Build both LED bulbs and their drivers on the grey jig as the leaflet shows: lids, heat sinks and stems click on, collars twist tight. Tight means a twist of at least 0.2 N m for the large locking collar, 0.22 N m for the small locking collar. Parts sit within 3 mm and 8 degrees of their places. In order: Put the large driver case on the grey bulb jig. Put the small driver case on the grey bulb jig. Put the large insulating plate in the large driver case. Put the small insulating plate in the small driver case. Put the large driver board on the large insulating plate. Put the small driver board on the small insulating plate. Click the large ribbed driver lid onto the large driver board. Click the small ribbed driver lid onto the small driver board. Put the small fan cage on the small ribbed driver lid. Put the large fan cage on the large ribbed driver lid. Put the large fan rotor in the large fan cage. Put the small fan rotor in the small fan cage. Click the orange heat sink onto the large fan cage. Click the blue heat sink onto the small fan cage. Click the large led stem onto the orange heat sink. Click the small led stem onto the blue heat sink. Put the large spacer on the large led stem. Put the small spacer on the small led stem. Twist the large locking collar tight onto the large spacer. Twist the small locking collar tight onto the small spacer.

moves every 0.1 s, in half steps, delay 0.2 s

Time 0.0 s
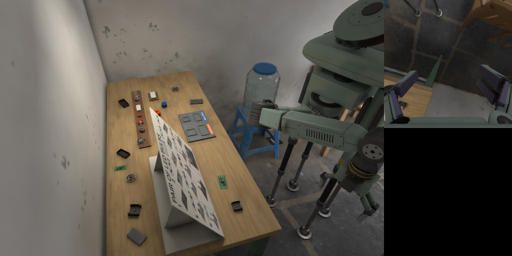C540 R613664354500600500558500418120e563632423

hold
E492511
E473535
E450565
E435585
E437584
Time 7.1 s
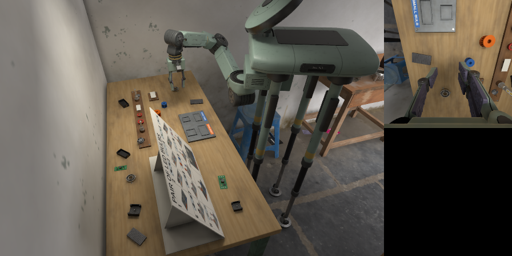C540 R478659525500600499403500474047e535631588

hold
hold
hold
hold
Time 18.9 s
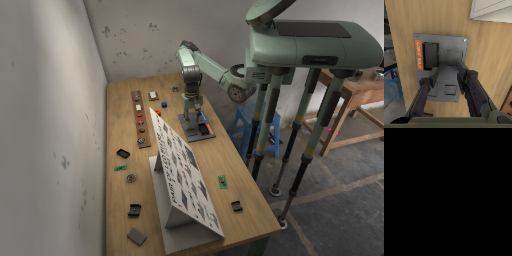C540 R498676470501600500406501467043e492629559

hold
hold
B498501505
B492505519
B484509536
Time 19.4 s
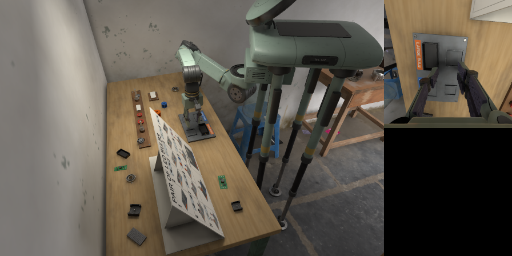C540 R499676470500600500406500467043e492628559

B478512548
B477513551
B481511542
B490506523
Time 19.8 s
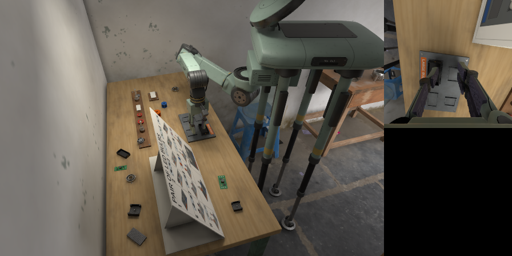C540 R504676459500600500408500461043e492628544

hold
hold
hold
hold
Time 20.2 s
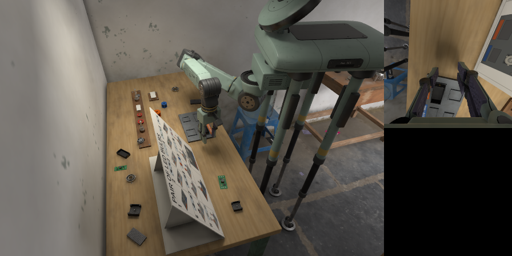C540 R515676444500600500413500451043e494628530

hold
hold
R484496508500498500500
R464494517500494500500
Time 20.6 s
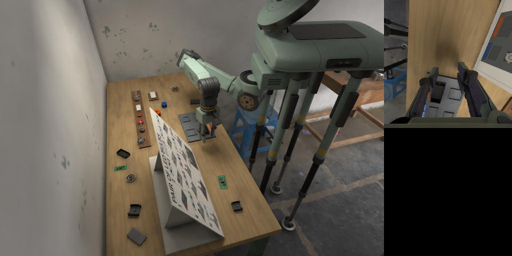C540 R515676444500600500412500452043e493628531

R431492529500490500500
R407494538500486500500e527506549
R389496544500484500500e529502547
R381496544500484502500e527496537
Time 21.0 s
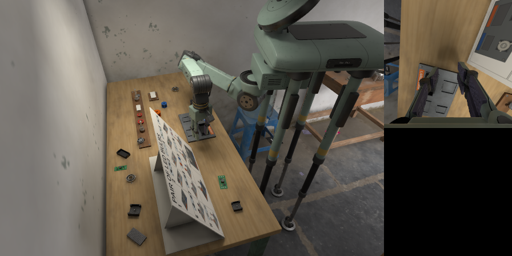C540 R507675447500600500414500448043e494632535

R377498539500482502500e520492522
R373498535500482502500
R369498529500482502500
R368500521502482502500e484498478
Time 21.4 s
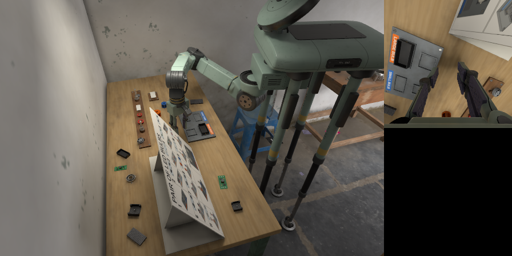C540 R481674457501600500422500437043e500631543

R370502507502482502500e481480462
R370498495500482502500e471486445
R370500475500482502500
R377500455500482504500
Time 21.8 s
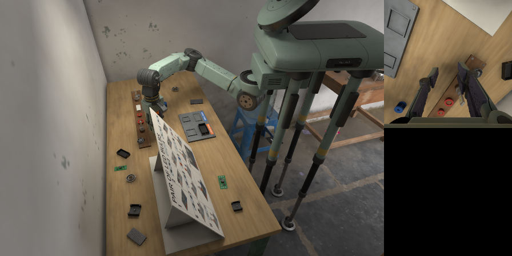C540 R457674461501600500430501429043e497631539

R391500428500482504500
R408500408500482504500
R434504397500484504500
R456504399500486504500
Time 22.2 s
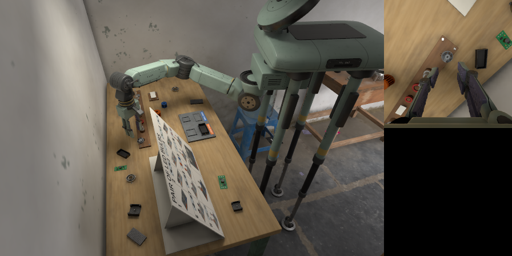C540 R430674451501600500440501420043e488632521

R476506423500490504500
R487508450500494502500
R495512476
R500512488500498502500
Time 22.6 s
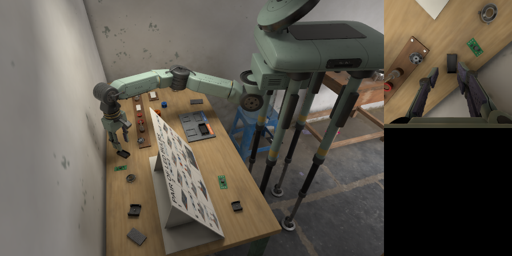C540 R421675434501600500447500415043e483633498

R502508496
R500504498
hold
hold
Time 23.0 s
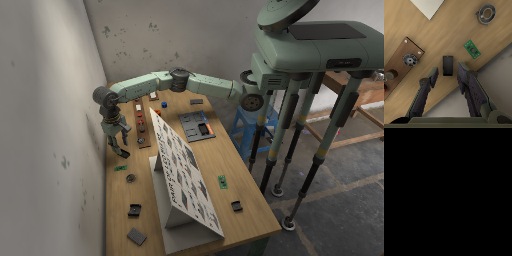C540 R421677431500600500448500414043e482634495

hold
R500514500
R498528502
R498536502
R500532500
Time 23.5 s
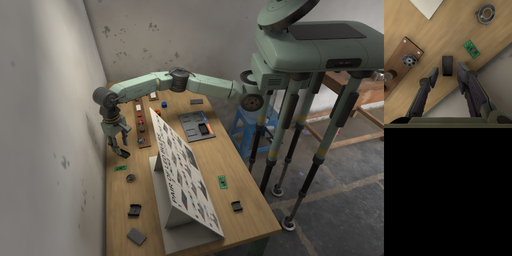C540 R421677431500600500448500414043e482635495

R500524500
R500516502
R500508502
R500504500
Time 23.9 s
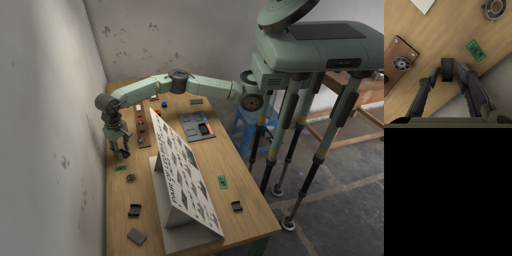C540 R421684431500600500449500414043e481638497

hold
R500500500500500500480
R500500500
hold
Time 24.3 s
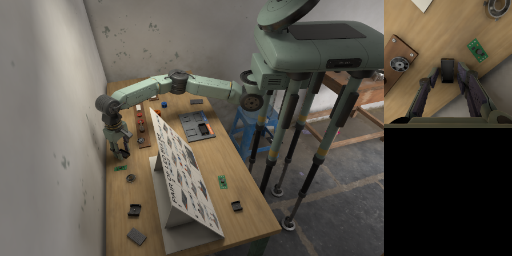C540 R421686431500600500448500414043e481639497

hold
hold
hold
hold
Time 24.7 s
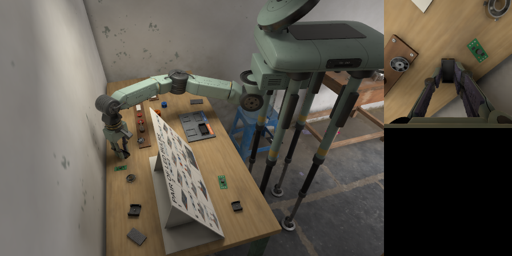C540 R421686431500600500448500414028e481639497

R500500500500500500493
R500500500500500500504
hold
hold
hold
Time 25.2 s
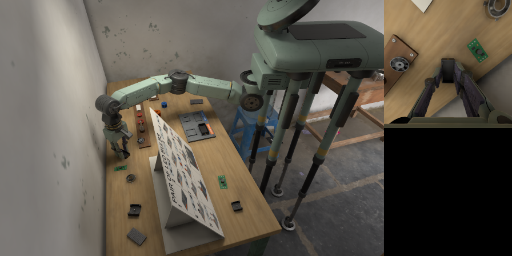C540 R421686431500600500448500414027e481639497

hold
R502482504500502500500
R510464512500506500500
R529452539500512500500
R551454567500518500500
R570458587500524500500
R584466596500528498500
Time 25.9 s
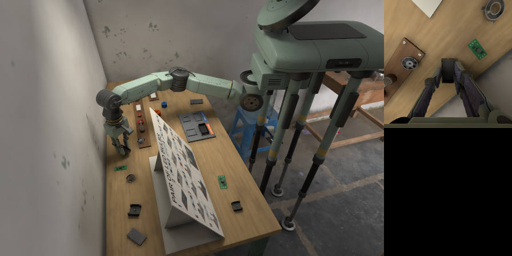C540 R423680435500600500445500417027e482635501

R596474596500528496500
R600480592500528496500
R606484586500528498500
R610488582500528498500
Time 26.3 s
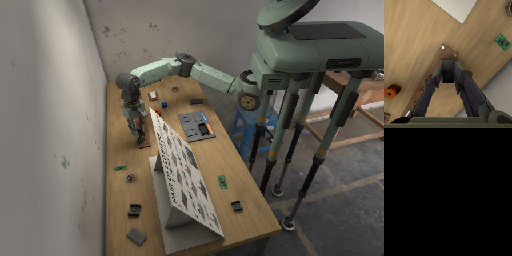C540 R440673453499600500431499428027e491630526

R614492580500528496500
R616494576500528496500
R617496570500528496500
R619498566500526496500
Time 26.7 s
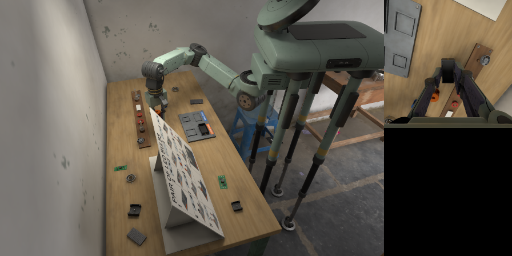C540 R462670470499600500418499443027e505627548

R623502567500528496500
R621504563500528498500
R605510552500524498500
R585516540500518498500
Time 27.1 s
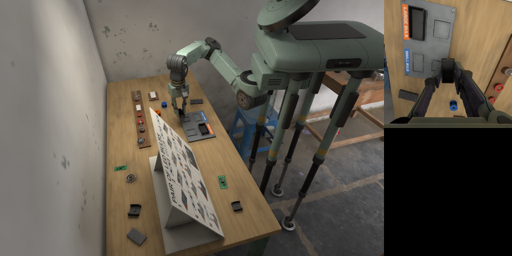C540 R486670485499600500408499460027e525627564

R550520523500510496500
R522522510
R506516502
R502510500
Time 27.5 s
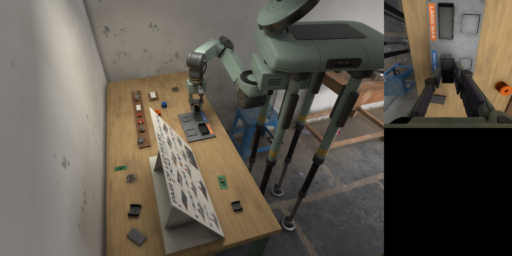C540 R503672493499600500404499473027e541630573

R500504500
hold
hold
hold
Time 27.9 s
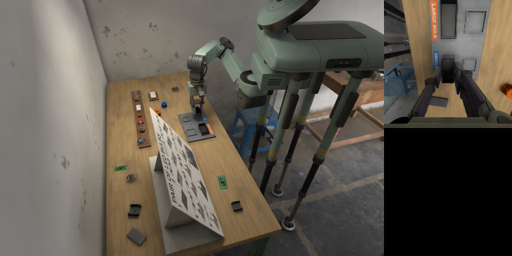C540 R504675493500600500404500473027e542631574

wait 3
R500516500
R500532500500502500500
R500536500
R500530500
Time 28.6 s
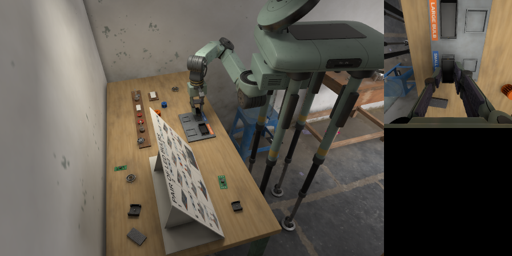C540 R504677493500600500404500473027e542632574

R502520500
R500512500
R500506500
R500504500500500500510
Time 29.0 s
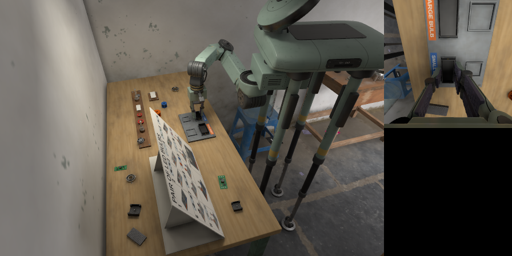C540 R504682493500600500404500474027e541635575

R500502500500500500509
hold
hold
hold
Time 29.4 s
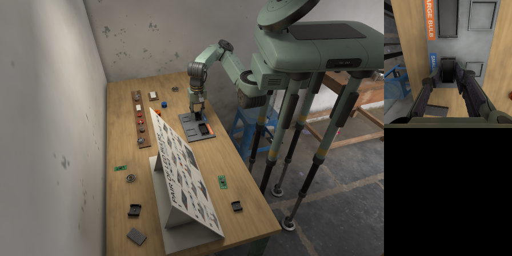C540 R504683493500600500404500474037e541635575

hold
R498484502500502500500
R492470508500508500500
R472468523500522500500
R447474543500538500540
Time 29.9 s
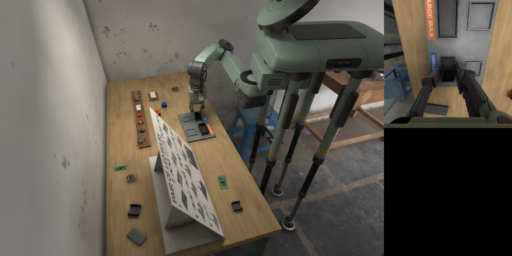C540 R504681494500600500403500475036e541635575

R425480562500552500500
R412484572500560500500
R406486578502566500500
R404488580502568502500
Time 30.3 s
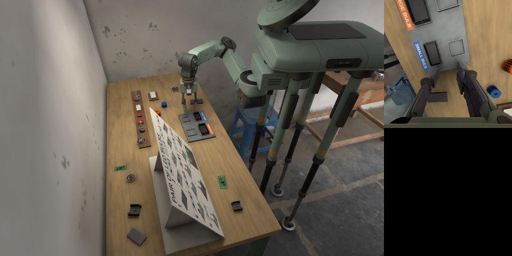C540 R494676501500600499400500498040e545632575

R404490578502566502500
R404494578502564502500
R404494576502564502500
R402496580502568502500
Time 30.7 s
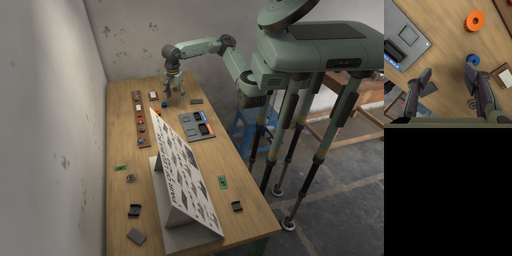C540 R473674519501600500412501548076e544628573

R406496578502566502500
R406498578502566502500
R417500568502556502500
R429504557502548502500
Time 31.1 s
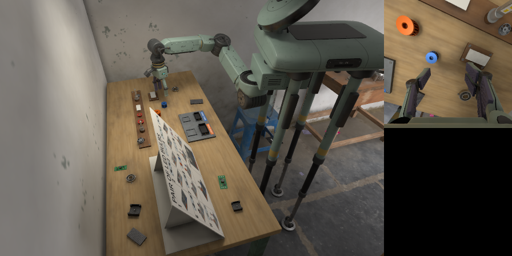C540 R453673536501600500444501583076e537625570

R449508539502532502500
R468512523502518502500
R486512510
R496512502
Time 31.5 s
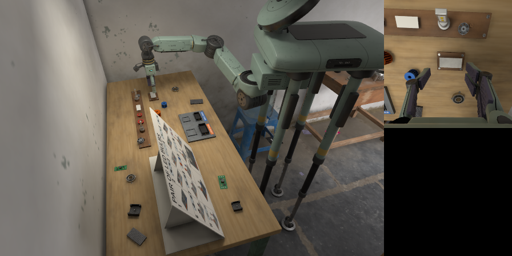C540 R441673546501600500470501595076e528626565

R500508500500500502500
R500506500
hold
hold
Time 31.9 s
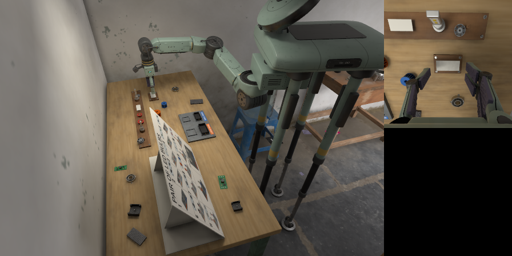C540 R439676547500600500473500596076e527627565

hold
R500514500
R498528498
R498536500
R500532500
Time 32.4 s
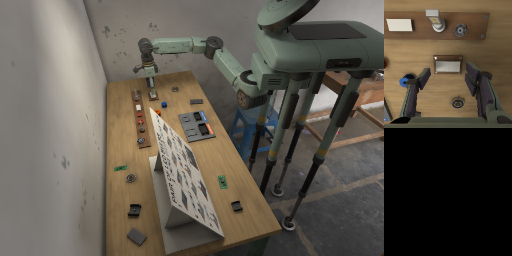C540 R439677547500600500473500596076e527627566

R500522500
R500516500
R500508500
R500504500
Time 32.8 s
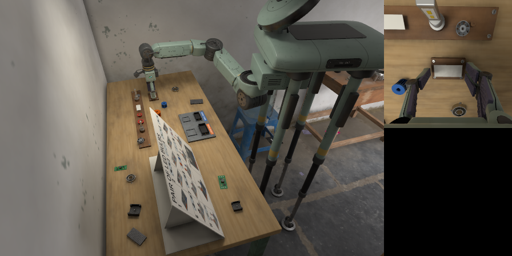C540 R439684547500600500473500596076e527630567

hold
R500502500500502500482
hold
hold
hold
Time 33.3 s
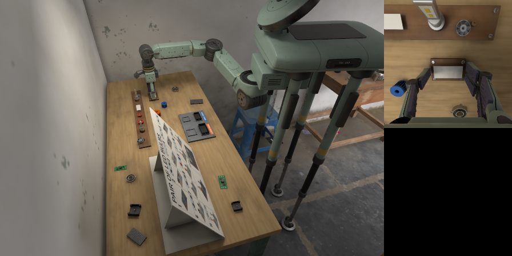C540 R439685547500600500473500596075e527631567

hold
hold
hold
R500500500500500500495
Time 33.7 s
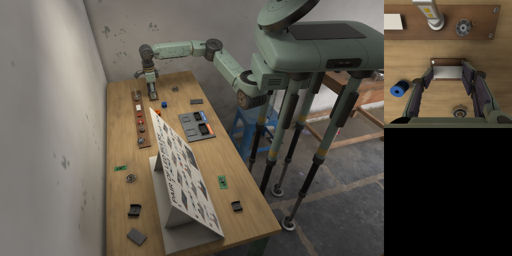C540 R439685547500600500474500596062e527631567

hold
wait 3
R506484494
R514468484
R537462461
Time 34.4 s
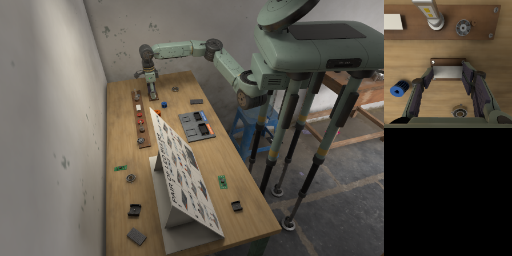C540 R439685547500600500474500596062e527631567

R559468435
R578472414
R586476404e536490513
R592480398e530498513
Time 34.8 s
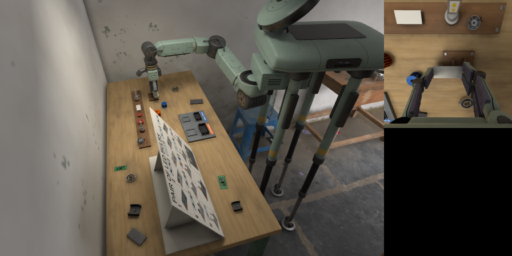C540 R446678539499600500474499596062e532626568

R592484400e524492506
R592484400e518482498
R592486400e500506502
R592488396e490506498
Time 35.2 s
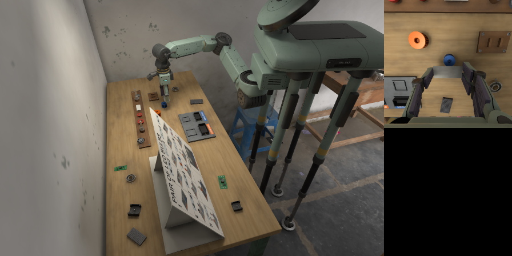C540 R464674519499600501474499596062e539623570

R592490396e486490490
R592490396e470494485
R592492400e458498481
R590494400e449494473
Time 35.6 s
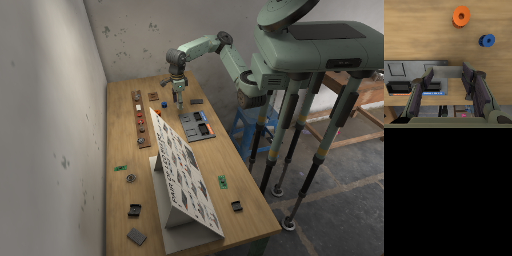C540 R483671498499600501474499596062e539621569

R590496400e437492463
R580498412e433496459
R563502429e433508461
R539510457e453512473
